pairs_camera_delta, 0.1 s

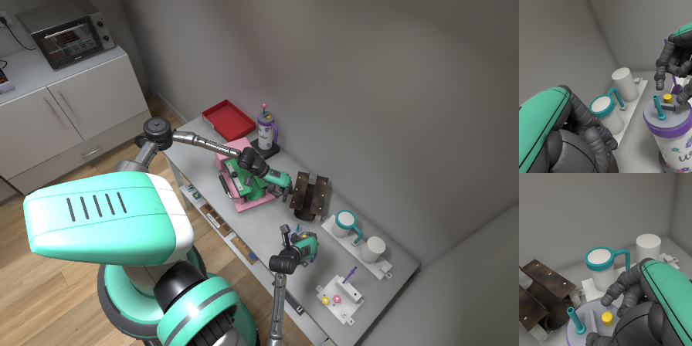R 155 227 1092, -8 -14 99, 99 -7 7, 21, tips 15 22 124, 15 72 125, 7 44 74, -10 40 66, -21 39 60. L 92 101 1132, 20 77 61, -97 6 24, 0, tips 21 -44 80, 18 -48 125, 6 -43 74, -10 -40 66, -22 -39 60. Base. Camera 1265, 1 -59 -81

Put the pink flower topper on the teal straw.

R: position x=+22 y=+29 z=-21 rotation rx=-3.3 ry=+1.8 rz=+3.7 grip=+9 thumb thumb_x=+0 thumb_y=-6 thumb_z=+0 index index_x=+0 index_y=+5 index_z=+0 middle middle_x=+0 middle_y=+0 middle_z=+0 ring ring_x=+0 ring_y=+0 ring_z=+0 little little_x=+0 little_y=+0 little_z=+0 | L: position x=+19 y=+22 z=-20 rotation rx=+0.0 ry=-4.0 rz=-5.5 thumb thumb_x=+0 thumb_y=+0 thumb_z=+1 index index_x=+0 index_y=+0 index_z=+0 middle middle_x=+0 middle_y=+0 middle_z=+0 ring ring_x=+0 ring_y=+0 ring_z=+0 little little_x=+0 little_y=-1 little_z=+0 | base forward=+0 left=+0 turn_left=+0.0
